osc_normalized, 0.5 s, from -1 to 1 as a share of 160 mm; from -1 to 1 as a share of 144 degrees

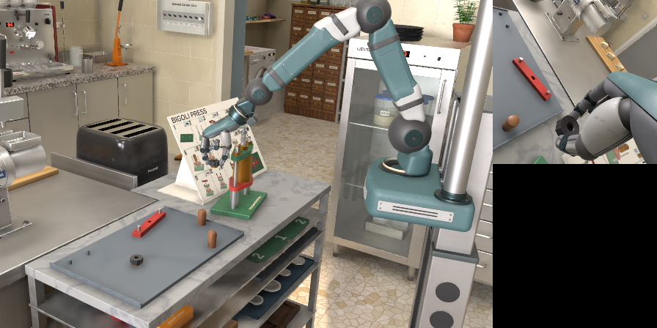R 582 126 188, 0 1 -100, 98 20 1, 13, tips 15 28 124, 16 67 126, 7 44 63. Base. Camera 110 1444 670, 26 -91 -33, -95 -29 6

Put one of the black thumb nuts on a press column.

[-0.217, -0.380, 0.373, 0.000, -0.002, -0.043, 1.00, 0.000, 0.000, 0.000, 0.000, 0.000, 0.000, 0.000, 0.000, 0.000, 0.000, 0.000, 0.000]
